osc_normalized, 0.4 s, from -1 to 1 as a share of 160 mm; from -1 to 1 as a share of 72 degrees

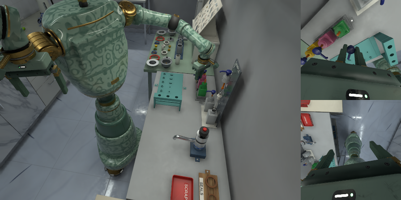R 279 -361 522, 0 0 -100, -72 -69 -1, 110. L 465 416 179, -3 -1 -100, -30 -96 2, 23. Base. Camera 782 -453 880, -44 53 -72, 78 63 -1

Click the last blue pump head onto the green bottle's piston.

[0.000, 0.000, 0.000, 0.000, 0.000, 0.000, -1.00, 0.205, 0.171, 0.082, 0.005, 0.012, 0.421, 0.78, 0.000, 0.000, 0.000]
